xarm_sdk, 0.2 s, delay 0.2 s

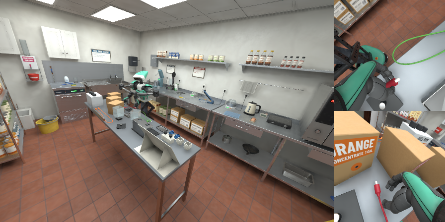R 426 91 925, 11 18 -98, 68 -73 -6, 31, tips 15 24 125, 24 70 126, 6 70 125, -10 40 66, -21 39 60. L 378 309 929, 61 6 -79, 79 -12 60, 16, tips 14 -31 124, 24 -61 126, 7 -62 125, -10 -43 56, -22 -42 51. Base. Camera 1372 1922 1679, -68 -62 -38, -70 71 9
right.set_servo_cartesian([425.6, 90.9, 924.9, -176.5, -11.5, 42.5])
right.set_gripper_position(274)
right.move_thumb(14.8, 23.7, 124.6)
right.move_index(23.6, 69.6, 125.6)
right.move_middle(6.4, 69.7, 125.4)
right.move_ring(-9.8, 40.0, 66.1)
right.move_little(-21.5, 39.2, 59.6)
left.set_servo_cartesian([377.6, 308.7, 929.5, 142.5, -6.8, 86.5])
left.set_gripper_position(142)
left.move_thumb(13.8, -30.5, 124.3)
left.move_index(23.9, -61.2, 125.5)
left.move_middle(6.8, -62.0, 124.6)
left.move_ring(-9.9, -42.9, 56.1)
left.move_little(-22.0, -41.6, 50.8)
base.move(0.0, 0.0, 0.0)

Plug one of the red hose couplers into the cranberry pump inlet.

right.set_servo_cartesian([429.1, 95.5, 925.6, -175.9, -11.4, 37.0])
right.set_gripper_position(275)
right.move_thumb(14.8, 23.8, 124.5)
right.move_index(23.6, 69.5, 125.6)
right.move_middle(6.5, 69.1, 125.5)
right.move_ring(-10.1, 40.2, 65.6)
right.move_little(-21.1, 38.9, 59.9)
left.set_servo_cartesian([377.7, 308.9, 928.7, 142.6, -6.8, 86.5])
left.set_gripper_position(11)
left.move_thumb(17.8, -51.5, 117.3)
left.move_index(21.9, -51.2, 122.5)
left.move_middle(5.8, -52.3, 120.4)
left.move_ring(-10.2, -42.3, 56.0)
left.move_little(-21.3, -40.9, 51.4)
base.move(-0.1, 0.0, 0.0)
